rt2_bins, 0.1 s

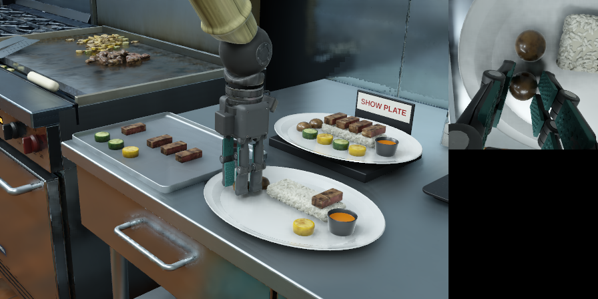R 851 -409 35, 0 0 -100, -13 -99 0, 31. Camera 242 -1113 458, 58 72 -37, 78 -62 2

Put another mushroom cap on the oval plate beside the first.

0 128 128 127 128 128 128 188
